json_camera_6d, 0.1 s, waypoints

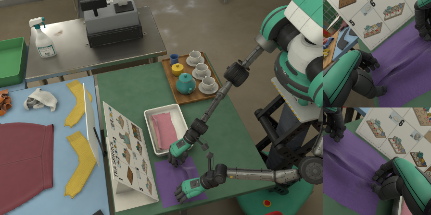R 82 266 1478, 4 76 65, -94 25 -23, 5, tips 16 39 122, 21 60 125, 4 58 124, -13 58 122, -29 61 111. L 113 377 1364, -6 65 76, 99 -4 11, 50, tips 15 -14 125, 21 -79 125, 4 -79 125, -13 -80 122, -28 -81 109. Base. Camera 1282, -7 -68 -73
{"right": {"position": [0.082, 0.266, 1.478], "rotation": [0.335, 0.601, -0.726, -0.941, 0.246, -0.230], "gripper": 0.005, "thumb": [0.016, 0.039, 0.122], "index": [0.021, 0.060, 0.125], "middle": [0.004, 0.058, 0.124], "ring": [-0.013, 0.058, 0.122], "little": [-0.029, 0.061, 0.111]}, "left": {"position": [0.113, 0.377, 1.364], "rotation": [-0.101, -0.758, 0.644, 0.993, -0.039, 0.110], "gripper": 0.050, "thumb": [0.015, -0.014, 0.125], "index": [0.021, -0.079, 0.125], "middle": [0.004, -0.079, 0.125], "ring": [-0.013, -0.080, 0.122], "little": [-0.028, -0.081, 0.109]}, "base": [0.000, 0.000, 0.000]}

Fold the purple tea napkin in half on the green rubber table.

{"right": {"position": [0.088, 0.267, 1.482], "rotation": [0.334, 0.601, -0.726, -0.941, 0.250, -0.226], "gripper": 0.062, "thumb": [0.014, 0.002, 0.123], "index": [0.021, 0.079, 0.125], "middle": [0.004, 0.081, 0.125], "ring": [-0.013, 0.080, 0.121], "little": [-0.028, 0.082, 0.109]}, "left": {"position": [0.119, 0.379, 1.365], "rotation": [-0.101, -0.758, 0.644, 0.993, -0.039, 0.110], "gripper": 0.050, "thumb": [0.015, -0.015, 0.124], "index": [0.021, -0.079, 0.125], "middle": [0.004, -0.079, 0.125], "ring": [-0.013, -0.079, 0.122], "little": [-0.028, -0.081, 0.109]}, "base": [0.000, 0.000, 0.000]}
